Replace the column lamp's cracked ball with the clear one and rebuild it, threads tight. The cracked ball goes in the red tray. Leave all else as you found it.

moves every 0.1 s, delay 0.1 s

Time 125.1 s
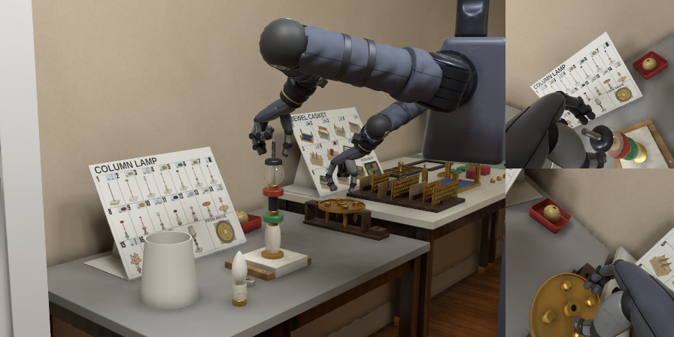C511 R575608738500600500420500560044t515518625i524576625m506576625r490540566l479539560e661528759 L519563649500600500585500447049t515485625i524421626m506421626r490460566l478461559e521499558

L495474488500498500500
L489497477500496500500
L484517468500495500500
L482532464500495500500
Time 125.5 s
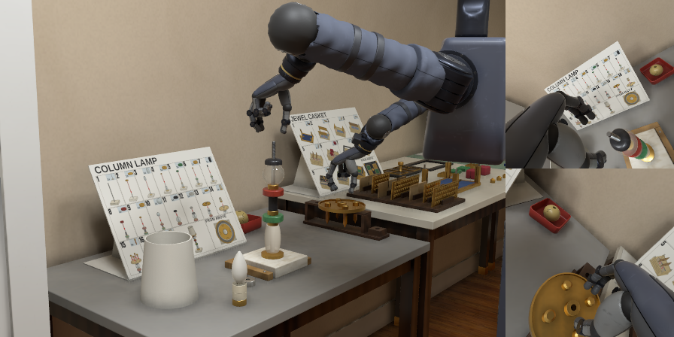C511 R575608738500600500420500560044t515518625i524576625m506576625r490540566l479539560e661529759 L516553643500600500587500450050t515485625i524421626m506421626r490460566l478461559e525497548

L483539464499495500500
L485544468499495500500e508522474
L487547473500495500500e507522480
L489550477500496500500e505523486
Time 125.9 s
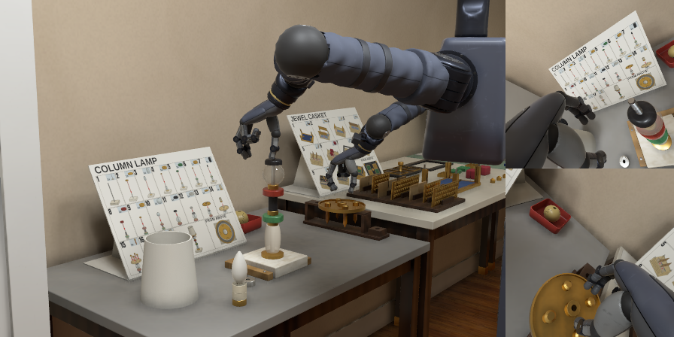C511 R575608738500600500420500560044t515518625i524576625m506576625r490540566l479539560e661529759 L509567630500600500590500456050t515485625i524421626m506421626r490460566l478461559e527505539

L491552480500497500500e503522491
L492554484500498500500
L494555487500498501500
L496555490500498501500
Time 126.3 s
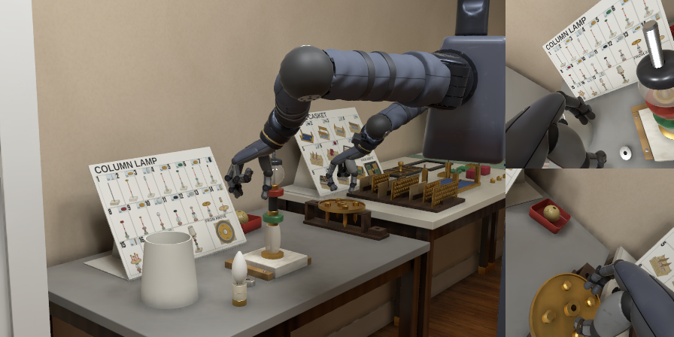C511 R575608738500600500420500560044t515518625i524576625m506576625r490540566l479539560e661528759 L505589621501600500592499460050t515485625i524421626m506421626r490460566l478461559e528514534

L497555493e495523509
L497555495e494523512
L498553496e494523514
L500543498500499500500
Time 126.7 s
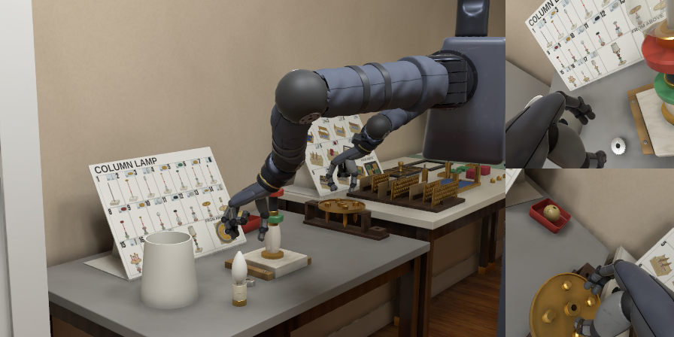C511 R575608738500600500420500560044t515518625i524576625m506576625r490540566l479539560e661529759 L503616618500600500592500462050t515485625i524421626m506421626r490460566l478461559e526527539

L500530499
L500515500
hold
hold
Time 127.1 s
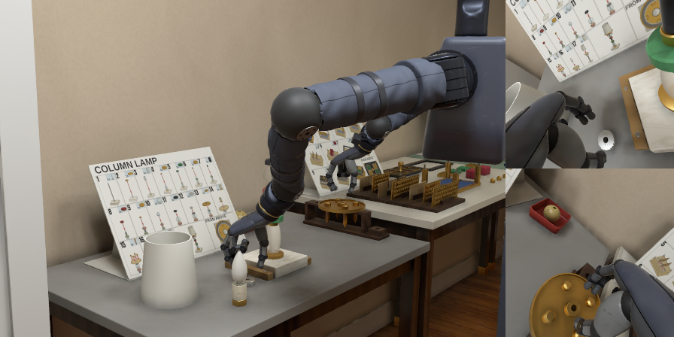C511 R575608738500600500420500560044t515518625i524576625m506576625r490540566l479539560e661528759 L503627617500600500593499462050t515485625i524421626m506421626r490460566l478461559e525532542

hold
hold
L500505500
L501511500t500496500i500505500m500505500
L502518500i500502499m500502499
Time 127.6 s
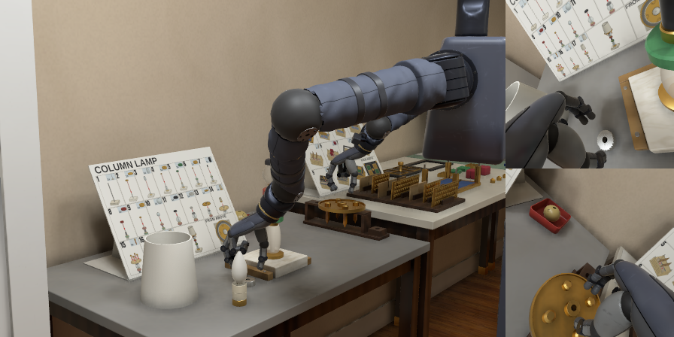C511 R575608738500600500420500560044t515518625i524576625m506576625r490540566l479539560e661528759 L503628617500600500593500463049t515485625i524421626m506421626r490460566l478461559e525532542

L501522500t500490499i500505499m500505499r500500498l501499499
L500520500t500499500i500502500m500501500r499500500l500500501e498510509
L500514500t500495499i500505500m500504500r500500499l500500499
L500507500t500499500i500502500r500500501l500500501
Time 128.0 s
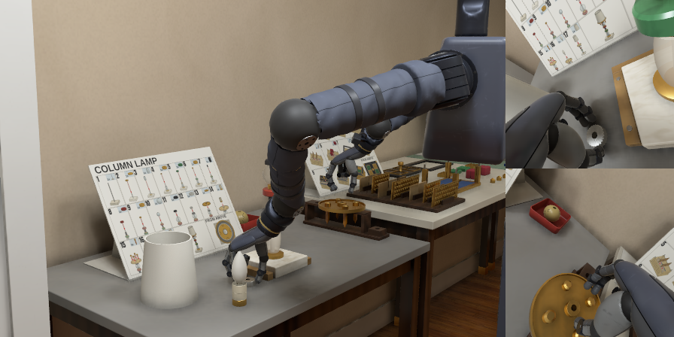C511 R575608738500600500420500560044t515518625i524576625m506576625r490540566l479539560e661528759 L503636617500600500593500462038t515479624i524426625m506426625r490460565l479461559e525537545

Lt500497500i500504500m500505500
Lt500502500i500504500m500504500
Li500504500m500504500
Li500504500m500504500
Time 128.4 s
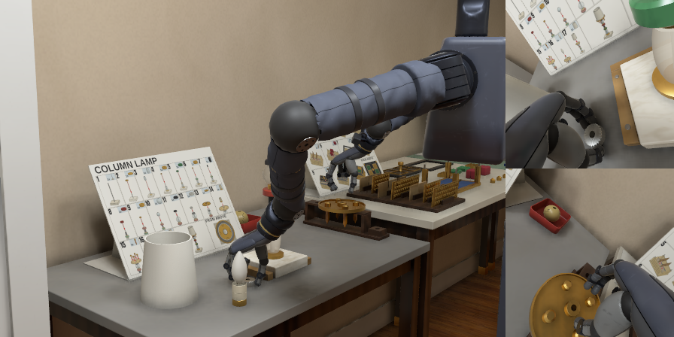C511 R575608738500600500420500560044t515518625i524576625m506576625r490540566l479539560e661528759 L503638617500600500593500462032t515478624i524431625m506431625r490460566l479461560e525538546

Li500504500m500504500
Li500504500m500504500
Li500505500m500505500
Li500499500m500505500
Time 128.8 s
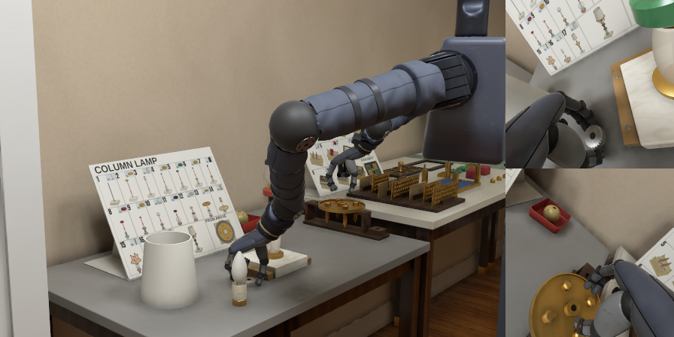C511 R575608738500600500420500560044t515518625i524576625m506576625r490540566l479539560e661528759 L503638617500600500593500462030t515480624i524435625m506436625r490460566l479461560e525538546

Lt500494499i500501499m500501499
Lt501486498i499505498m500503498r500500497l500500498
L500498500t501485498m500504498l501500497
L500489500t501488498m500505498r500500497
